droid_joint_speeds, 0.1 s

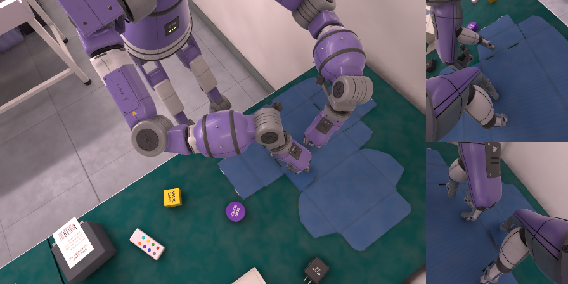R joints 79 14 -63 83 36 -72 32, 564 31 30, -10 -5 -99, 89 44 -11, 66, tips 15 -7 124, 15 105 124, 6 44 74, -10 40 66. L joints 80 31 -54 75 70 -82 -48, 548 154 25, -5 30 -95, -16 94 31, 22, tips 15 -21 124, 15 -73 125, 6 -43 74, -10 -40 66. Torso joints 424. Base. Camera 674 -244 830, -36 16 -92, 61 79 -10

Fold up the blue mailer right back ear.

[0.22, 0.31, -0.08, 0.48, 0.44, -0.12, -0.21, 0.30, 0.000, 0.000, 0.000, 0.000, 0.000, 0.000, 0.000, 0.000, 0.000, 0.000, 0.000, 0.000, -0.01, -0.01, -0.01, -0.02, 0.00, 0.02, -0.01, 0.63, 0.000, 0.000, 0.000, 0.000, 0.000, 0.000, 0.000, 0.000, 0.000, 0.000, 0.000, 0.000, 0.007, 0.000, 0.000, 0.00]
